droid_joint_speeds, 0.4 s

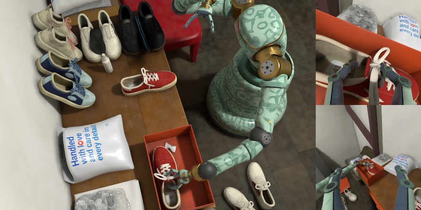R joints 100 26 -22 137 69 -82 136, 382 2 431, 54 83 -14, 82 -56 -10, 83, tips 0 -50 96, 0 49 97. L joints 60 56 -24 63 -98 36 -99, 625 439 86, 86 -9 -50, 7 -96 28, 33, tips 0 22 96, 0 -22 97. Torso joints 9. Camera 655 619 1250, -6 -41 -91, -97 25 -5

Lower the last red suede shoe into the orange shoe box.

[0.00, 0.00, 0.00, 0.00, 0.00, 0.00, 0.00, 0.00, 0.000, 0.000, 0.000, 0.000, 0.000, 0.000, -0.04, 0.25, 0.01, 0.39, -0.07, 0.13, 0.35, 0.57, 0.000, 0.005, 0.000, 0.000, -0.004, 0.000, 0.000]
